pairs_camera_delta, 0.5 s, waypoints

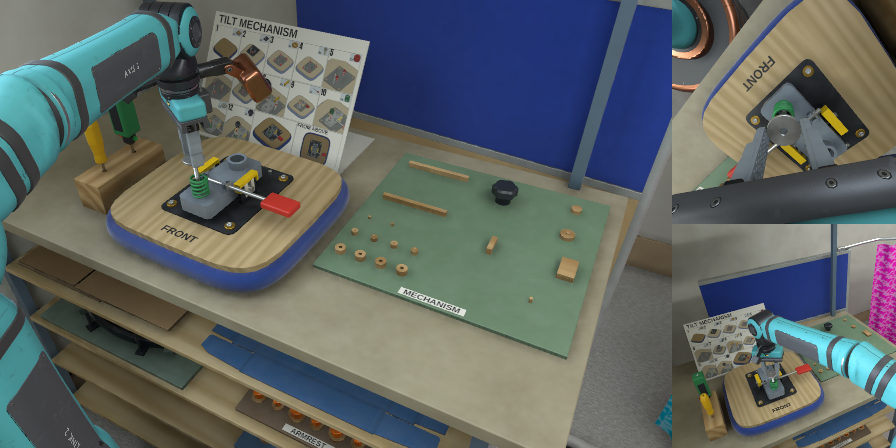R -257 -126 1039, 1 78 62, -49 -54 68, 38. Base. Camera 739, -1 -78 -63

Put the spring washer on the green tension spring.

position x=+1 y=+10 z=+8 rotation rx=-0.1 ry=-0.4 rz=-0.3 grip=-3 | base forward=+0 left=+0 turn_left=+0.0
